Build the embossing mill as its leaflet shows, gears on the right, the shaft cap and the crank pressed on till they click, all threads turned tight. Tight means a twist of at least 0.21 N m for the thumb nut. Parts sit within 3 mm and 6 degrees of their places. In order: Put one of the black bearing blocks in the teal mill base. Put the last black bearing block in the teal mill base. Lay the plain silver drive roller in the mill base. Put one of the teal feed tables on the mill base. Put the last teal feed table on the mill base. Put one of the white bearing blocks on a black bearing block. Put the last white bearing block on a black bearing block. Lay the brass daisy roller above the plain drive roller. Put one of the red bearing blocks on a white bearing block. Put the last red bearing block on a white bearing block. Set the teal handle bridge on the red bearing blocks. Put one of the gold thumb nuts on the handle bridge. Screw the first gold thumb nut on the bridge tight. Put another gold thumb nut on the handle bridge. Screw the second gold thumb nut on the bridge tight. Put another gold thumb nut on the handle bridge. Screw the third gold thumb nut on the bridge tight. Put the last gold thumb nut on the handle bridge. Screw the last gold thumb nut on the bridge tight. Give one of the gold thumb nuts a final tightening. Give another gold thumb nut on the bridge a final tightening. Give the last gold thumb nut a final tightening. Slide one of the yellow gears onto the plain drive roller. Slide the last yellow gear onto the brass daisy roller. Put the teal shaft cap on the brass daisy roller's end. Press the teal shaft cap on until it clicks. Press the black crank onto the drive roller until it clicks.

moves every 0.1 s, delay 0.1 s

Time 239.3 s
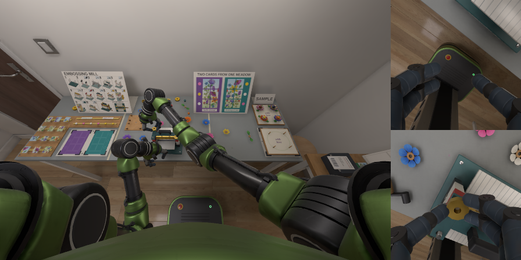C558 R435666357500600500587500549015t500483644i512516646m488516646e506620299 L449667308500600500586500552038t500528646i512473647m488473647e446655226 E500557

hold
hold
hold
R502498498500509500500
R502498498500517500500
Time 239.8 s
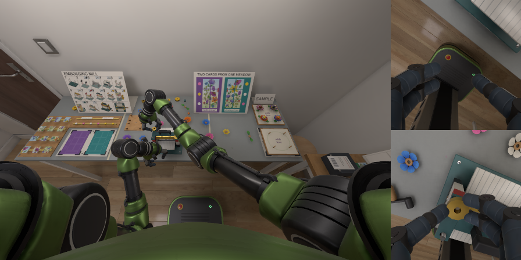C558 R435666357500600500589500545015t500483644i512516646m488516646e507621298 L449667308500600500586500552038t500528646i512473647m488473647e446655226 E500557

R502498497500524500500
R502498497500525501500
R502498497500519501500
hold
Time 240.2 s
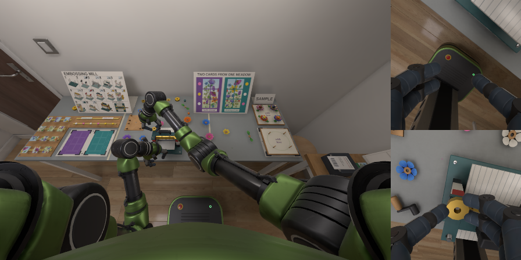C558 R435666357500600500598500521016t500483644i512516646m488516646e508625295 L449667308500600500586500552038t500528646i512473647m488473647e446655225 E500557

R502498497500505500500
hold
hold
hold
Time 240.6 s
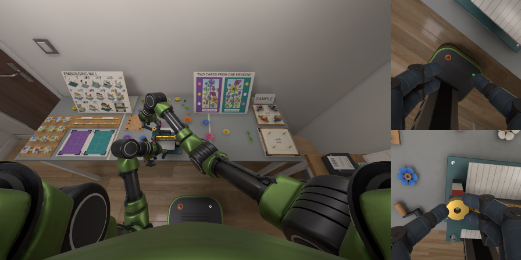C558 R435666357500600500598500518016t500483644i512516646m488516646e508626295 L449667308500600500586500552038t500528646i512473647m488473647e446655225 E500557

R502498498t500514494i500488496m500488496
R502498499t500499500i500499500m500499500
Rt500499500i500501500m500501500
R501498499500500500500t500498500i500503500m500503500
R501498499500491500500t500498500i500504500m500504500
R500499499500479500500
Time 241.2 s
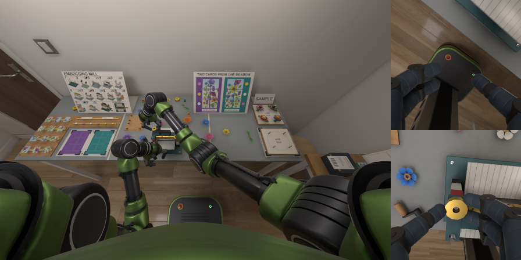C558 R435666357500600500598500518022t500479644i512519646m488518646e508625296 L449667308500600500586500552038t500528646i512473647m488473647e446655226 E500557

R501499499500465500500m500502500
R501500499500455500500i500502500m500503500
R501499499500454500500t500499500i500502500
R501499498499461500500t500502501i500497500m500496500
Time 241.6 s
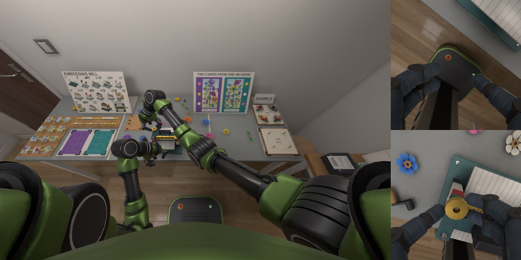C558 R435666357500600501584499554026t500478644i512521646m488521646e504617301 L448667308500600500586500552038t500528646i512473647m488473647e446655226 E500557

R501498498499474500500m500496500
Rt500503501
Rt500504500i500496500m500496500
Rt500506498i500496499m500496499
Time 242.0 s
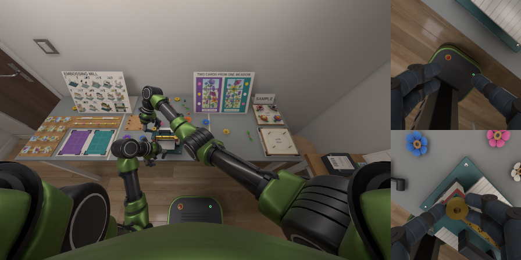C558 R435666357500600500565500576022t500480646i512519646m488518646e502612304 L449667308500600500586500552038t500528646i512473647m488473647e446655226 E500557

Rt500518492i500487495m500487495
Rt500528485i500478490m500479490
Rt500529484i500477490m500478490
Ri500476490m500477490
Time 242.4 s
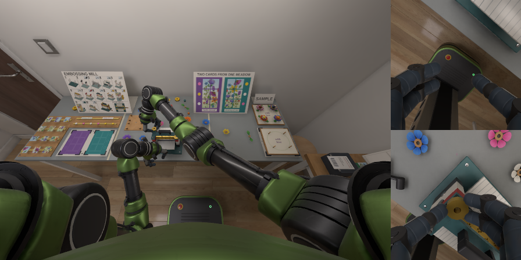C558 R435666357501600500565500576017t500483644i512518646m488516646e502612304 L449667308500600500586500552038t500528646i512473647m488473647e446655226 E500557

Rt500529484i500476489
R501498500500502501500i500475489m500476489
R501498499500512501500
R502498499500523501500
R502498499500531500500
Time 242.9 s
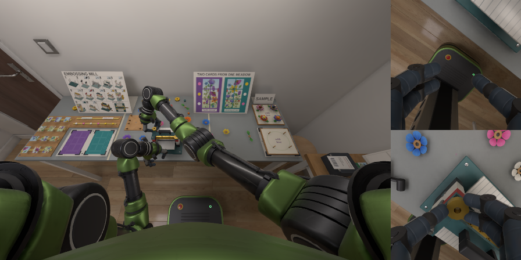C558 R435666357500600500572500570017t500483644i512517646m488516646e503615303 L449667308500600500586500552038t500528646i512473647m488473647e446655226 E500557

R501498499500533500500
R501498499500525500500
Rm500480491
hold
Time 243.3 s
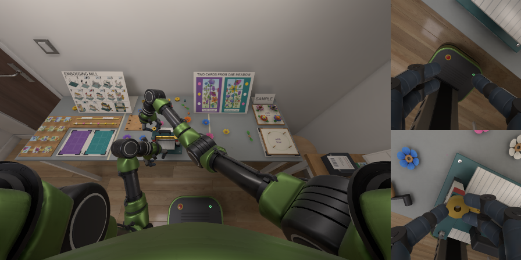C558 R435666357500600500589500546015t500483644i512517646m488514645e506621299 L449667308500600500586500552038t500528646i512473647m488473647e446655226 E500557

hold
Rt500528485i500477490
hold
R502498499500505501500
R502498499500513501500
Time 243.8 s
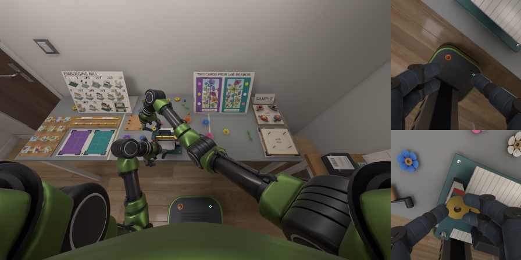C558 R435666357500600500590500544015t500483644i512517646m488514645e506621299 L449667308500600500586500552038t500528646i512473647m488473647e446655226 E500557

R502498499500520500500
R502498498500524500500
R501498497500521500500t500527486i500479490m500480491
R502499497500514500500
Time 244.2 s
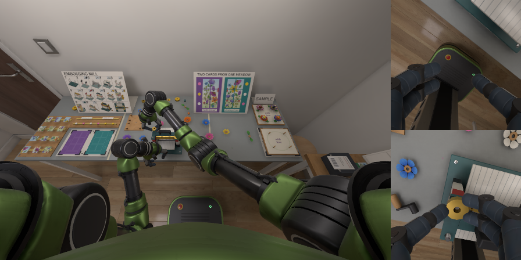C558 R435666357500600500597500526015t500483644i512515645m488515646e508625296 L449667308500600500586500552038t500528646i512473647m488473647e446655226 E500557

R502499496
Ri500481491
R502499496500502500500
hold
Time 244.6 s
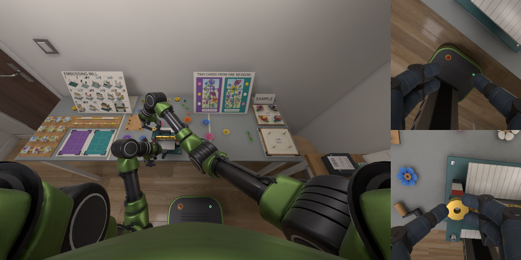C558 R435666357500600500598500518015t500483644i512515645m488516646e508625295 L449667308500600500586500552038t500528646i512473647m488473647e446655225 E500557

Rt500520491i500485494m500483493
Rt500507497i500495498m500494498
Rt500499500i500501500m500501500
Rt500498500i500502500m500502500
Rt500498500i500503500m500503500
Rt500498500i500503500m500503500
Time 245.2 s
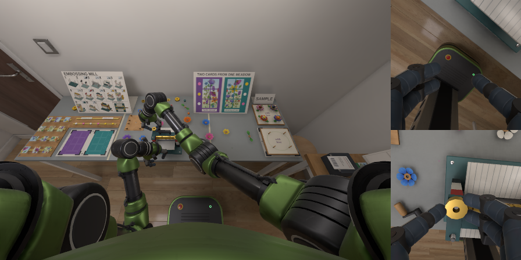C558 R435665357500600500599500517022t500479644i512519646m488517646e508626295 L449667308500600500586500552038t500528646i512473647m488473647e446655226 E500557

Rm500503500
hold
Rt500501500
hold
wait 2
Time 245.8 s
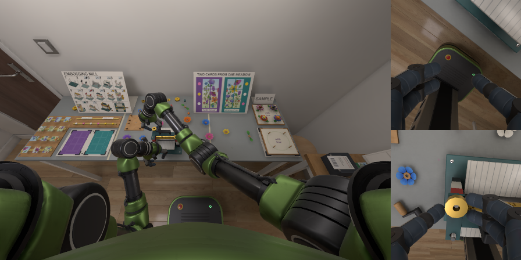C558 R435666356500600500599500517024t500479644i512521646m488520646e508626295 L448667308500600500586500552038t500528646i512473647m488473647e446655226 E500557

hold
R501498499
R503494499
R511475499500502500500
R523456499500505500500
R543457498500509500500m500501500
R562472497500512500500t500498500i500502500m500502500 L503499499500501501500
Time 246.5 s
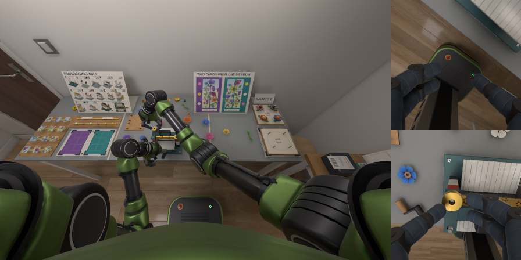C558 R439657356500600500599500514024t500479644i512520646m488520646e511628295 L449667308500600500586500552038t500528646i512473647m488473647e446655226 E500557

R577488497500514500500t500497500m500503500 L511499503500504501500
R585496497500515500500t500497501 L522499508500508500500
R589499497499516500500t500498501i500502501 L540501517501515500500
R590500496499517499500 L557503524501522500500
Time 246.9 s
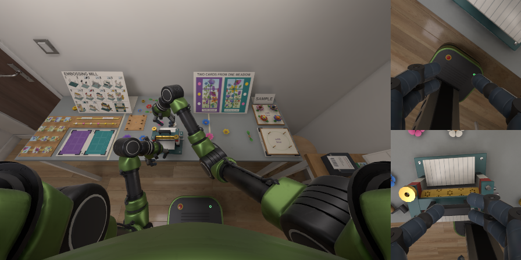C558 R463652356499600501600501498029t500477645i512522646m488523646e524638290 L452667310500600499588500547038t500528646i512473647m488473647e444656229 E500557

R589500496499517499500 L571509530500528500500
R589500496500517499500 L578516532500531500500
R590500497500517499500 L582524534500532499500
R590500497499517499500t500496500i500504500m500504501 L582529533500532499500
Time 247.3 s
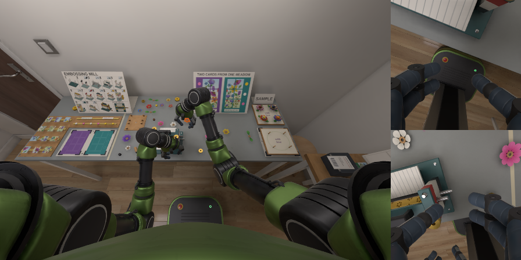C558 R495652355499600501597501477031t500476645i512524647m488523646e538646284 L478672321499600500599501514038t500528646i512473647m488473647e443656245 E500557

R590500497499517499500 L579531532500530499500
R589502496499517499500 L573531529500528499500
R588516496500517499500m500502500 L558525523501522498500
R585530496500516499500 L541518516501516498500
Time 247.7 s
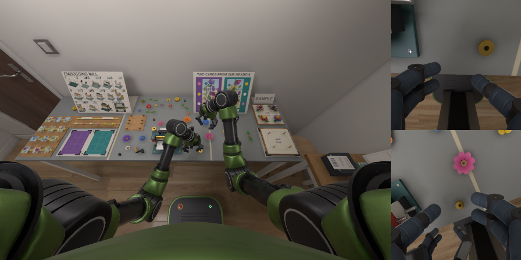C558 R524653354499600500591501459038t500472646i512527647m488527647e549649278 L501682331499600499598501482038t500528646i512473647m488473647e451654260 E500557

R574539496500514499500 L522510509
R559538497500511499500
R538527498500508499500
R521515499 L500500499500501500500
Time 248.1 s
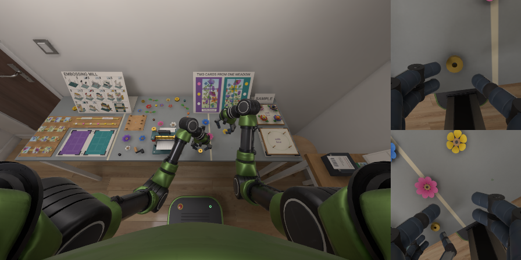C558 R544664353499600500585501447039t500472646i512527647m488527647e555653269 L507684334500600500597500474038t500528646i512473647m488473647e453653264 E500557

hold
hold
hold
hold
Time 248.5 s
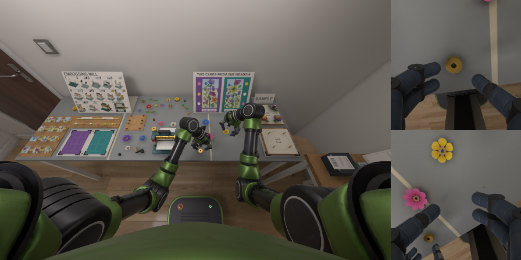C558 R548667353500600500583500445039t500472646i512527647m488528647e555653268 L507685334499600500596500474038t500528646i512473647m488473647e453653264 E500557

L499499499
hold
R498499499
L499499500
R498499499
hold
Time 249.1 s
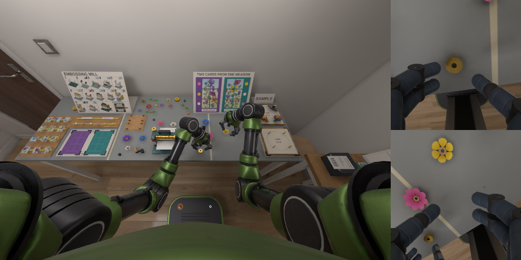C558 R547667353500600500583500445039t500472646i512527647m488528647e555653268 L507684334499600500596500474038t500528646i512473647m488473647e453653264 E500557

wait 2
L499502499500500499500
L499506498
L498513498
L499519499
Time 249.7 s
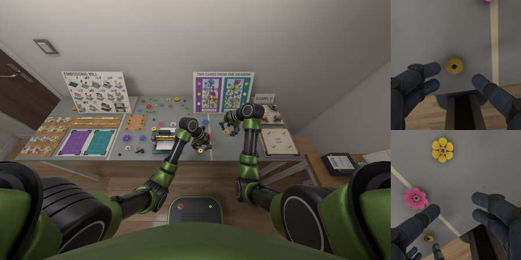C558 R547667353500600500583500445039t500472646i512527647m488528647e555653268 L507686334500600500596500474038t500528646i512473647m488473647e453654264 E500557

L499523499501500500500
L500523500
L500520499
L500514499
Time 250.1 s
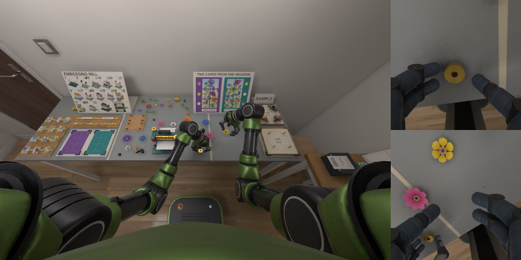C558 R547667353500600500583500445039t500472646i512527647m488528647e555653268 L507694334500600500596500474038t500528646i512473647m488473647e452654262 E500557

hold
L499503499
hold
Lt500496500i500505500m500504500
Lt500488500i500512500m500512500
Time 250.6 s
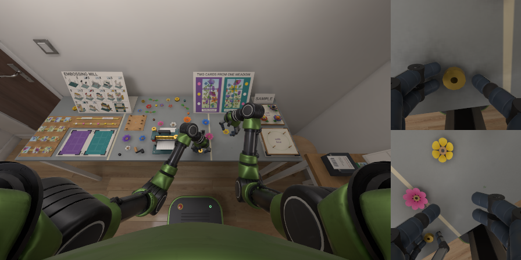C558 R547667353500600500583500445039t500472646i512527647m488528647e555653268 L507696334500600500596500474038t500528646i512474647m488473647e452654262 E500557

Lt500488500i500512500
Lt500488500i500513500m500512500
Lt500498499i500502499m500502499
Lt500495497i500503498m500503498
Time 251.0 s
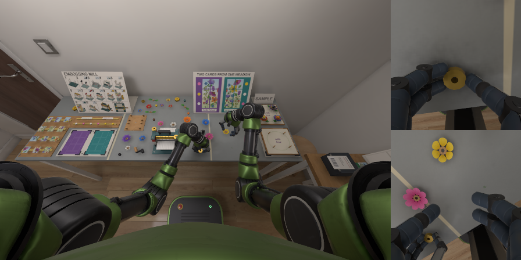C558 R547667354500600500583500445039t500472646i512527647m488528647e555653269 L507696334500600501596500474019t500519646i512483648m488482647e452654262 E500557

Lt500494496i500504497
Lt500492497i500506498m500505498
Lt500494499
Lt500494499
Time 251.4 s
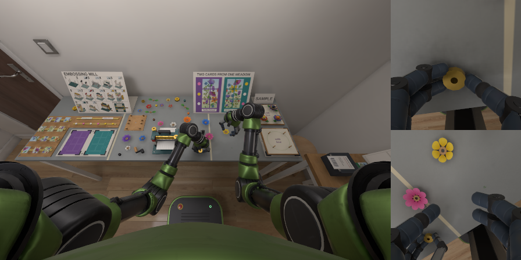C558 R547667353500600500583500445039t500472646i512527647m488528647e555653268 L507696334500600500596500474019t500518645i512483646m488482646e452654261 E500557

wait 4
L500500499
hold
L501500499
hold
hold
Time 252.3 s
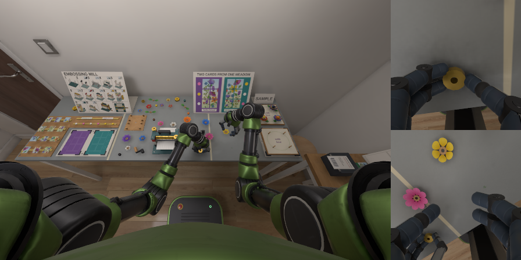C558 R547667353500600500583500445039t500472646i512527647m488528647e555653268 L507696334500600500596500474019t500518645i512483647m488482646e452654262 E500557

hold
L499492499
L499481499
L499460499
L499440500
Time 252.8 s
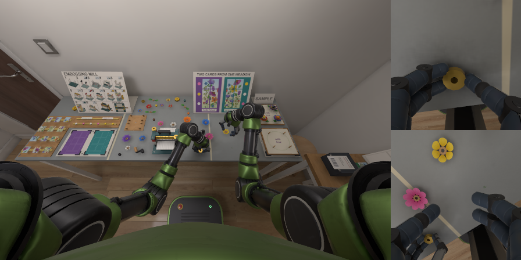C558 R547667353500600500583500445039t500472646i512527647m488528647e555653268 L507691333500600500596500474019t500518645i512483647m488482646e452654262 E500557

L493427503502500500500
L485425507506501500500
L468438516513502501500
L452455524520503503500
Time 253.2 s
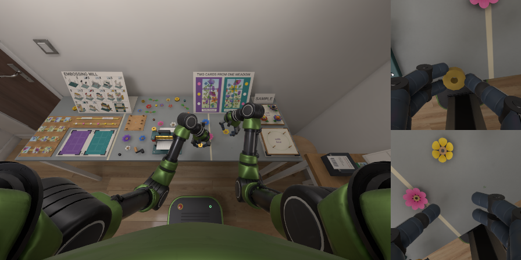C558 R547667353500600500583500445039t500472646i512527647m488528647e555653268 L503668336501600507596501473019t500518645i512483647m488482646e454652268 E500557

L437471531527506506500
L428480533531509509500
L424481533534512513500
L422480530535515517500
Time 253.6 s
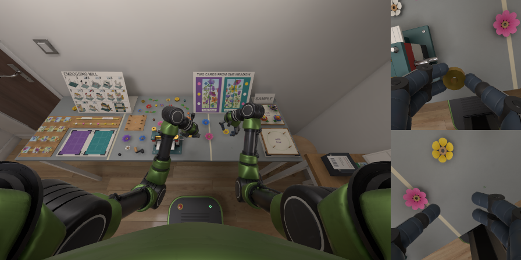C558 R547667353500600500583500445039t500472646i512527647m488528647e555653268 L484660346496594534594515468019t500518645i512483647m488482646e448654263 E500557

L422475525534518522500
L423471519533521527500
L428469513531523532500
L435469507527525535500
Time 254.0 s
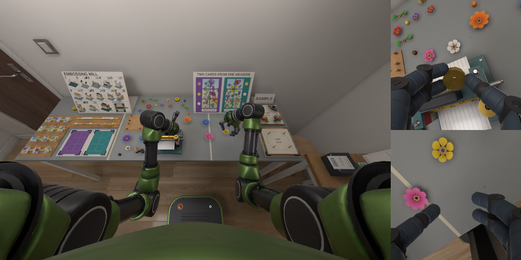C558 R547667353500600500583500445039t500472646i512527647m488528647e555653268 L459652356488572568579549462019t500518645i512483647m488482646e444656255 E500557

L445472502522527537500
L455475498517528538500
L465481496511528538500
L473487494507528537500
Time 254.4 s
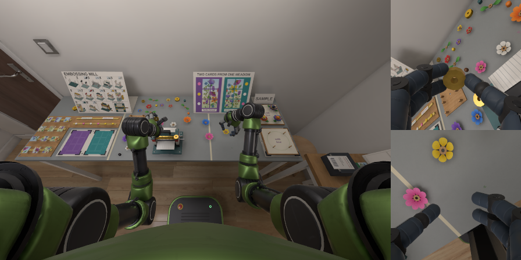C558 R547667354500600500583500445039t500472646i512527647m488528647e555653269 L440641357489545589533586460019t500518645i512483647m488482646e442656249 E500557

L480493493503529536500
L485498493499529535500
L490503492496529534500
L493508492493529533500
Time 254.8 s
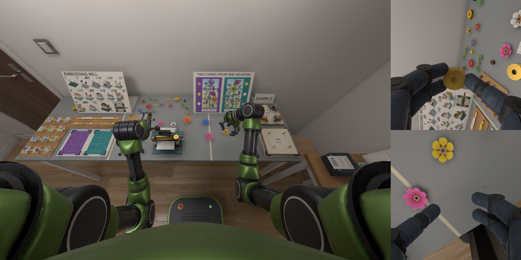C558 R547667354500600500583500445039t500472646i512527647m488528647e555653269 L434639356501541591490591459019t500518645i512483647m488482646e442656247 E500557

L496512492491530531500
L498516491488531531500
L499519490485532530500
L499521489483533530500
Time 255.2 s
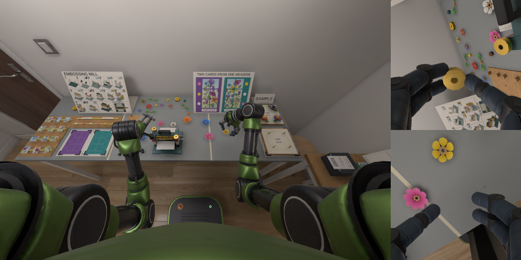C558 R547667354500600500583500445039t500472646i512527647m488528647e555653269 L433645353516556582440571463019t500518645i512483647m488482646e442656248 E500557

L500522489481533529500
L500523488479534528500
L500524487476534527500
L499523487474535527500
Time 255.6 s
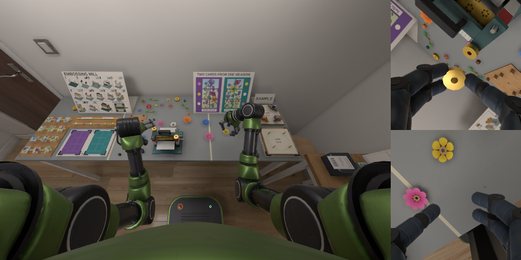C558 R547667354500600500583500445039t500472646i512527647m488528647e555653269 L433653349521578558411540480019t500518645i512483647m488482646e442656252 E500557

L499520487473536526500
L499517488472536525500
L501513491472534523500
L503509494473532520500
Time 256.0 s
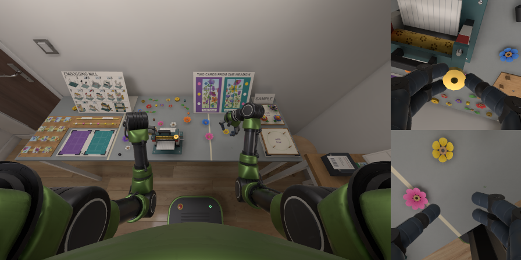C558 R547667353500600500583500445039t500472646i512527647m488528647e555653268 L433659345514595528401513507019t500518645i512483647m488482646e443655259 E500557

L505506497479525515500
L505503499485518510500
L503501499492510506500
hold
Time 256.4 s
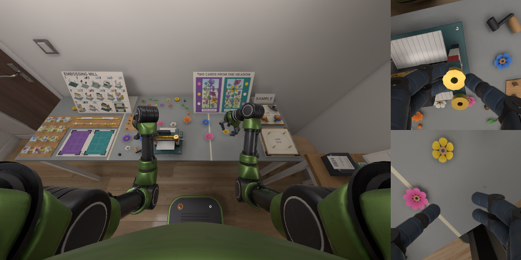C558 R547667353500600500583500445039t500472646i512527647m488528647e555653268 L434662343501600501406501533019t500518645i512483647m488482646e444654265 E500557

hold
hold
hold
L501503500499500500500
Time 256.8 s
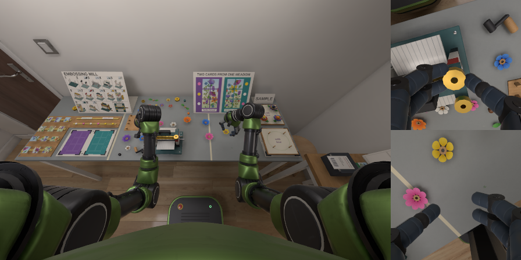C558 R547667353500600500583500445039t500472646i512527647m488528647e555653268 L434662343500600500406500534019t500518645i512483647m488482646e445654265 E500557

L501506501498500500500
L501508502497500500500
L501507501498502500500
L501504500499510500500
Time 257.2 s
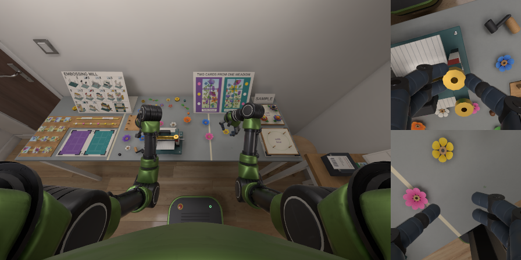C558 R547667353500600500583500445039t500472646i512527647m488528647e555653268 L434664344500600498407501535019t500518645i512483647m488482646e445654266 E500557

L501502499500522500500
L501500499500538500500
L501500499500550500500
L501500500500555500500
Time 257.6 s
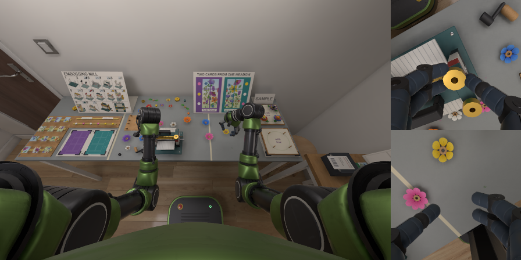C558 R547667353500600500583500445039t500472646i512527647m488528647e555653268 L435665344499600497424502565019t500518645i512483647m488483646e444655261 E500557

L501500500501552500500
L501500500501538500500
L501500499501523499500
hold
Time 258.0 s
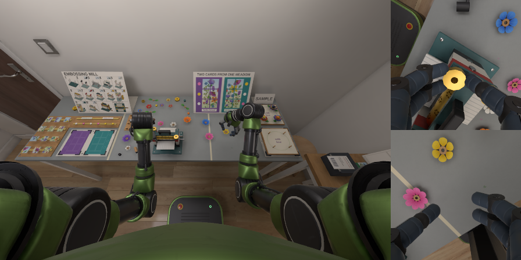C558 R547667354500600500583500445039t500472646i512527647m488528647e555653269 L435665344498600498463501593019t500518645i512483647m488483646e443656256 E500557

L500500499501504499500
hold
hold
hold
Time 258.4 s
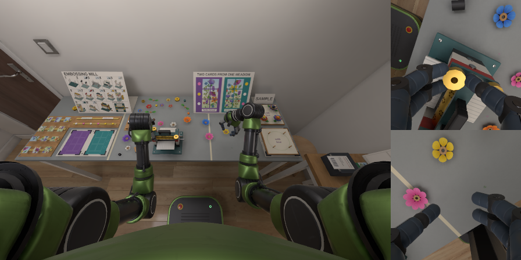C558 R547667354500600500583500445039t500472646i512527647m488528647e555653269 L435665344499600499466501594019t500518645i512483647m488483646e443656256 E500557

L500499499501500499500t500497499i500503499m500502500
L500498498t500499500i500501500m500501500
L500498498501500499500t500502500i500498500m500498500
L500498498501498499500t500503500i500497500m500497500
L500498499501490499500t500504500i500496500m500496500
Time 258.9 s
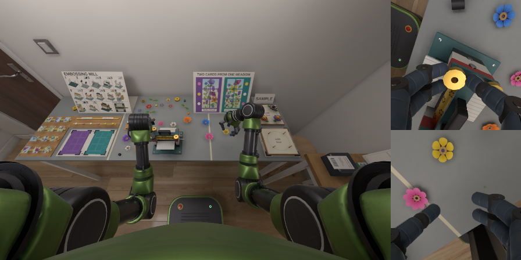C558 R547667353500600500583500445039t500472646i512527647m488528647e555653268 L435664344500600499466500594022t500520646i512482647m488482646e442656255 E500557

L500499499501478500500t500504500i500496500m500496500
L500500499500464500500i500496500
L500500498500455500500
L502500497500455500500
